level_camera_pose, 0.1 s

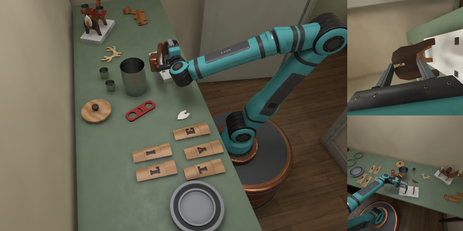R -17 752 1003, -22 14 97, 9 99 -12, 60. Camera 894, 0 78 62, 100 0 0
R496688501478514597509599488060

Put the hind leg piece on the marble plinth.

R496694497482510598505599491051
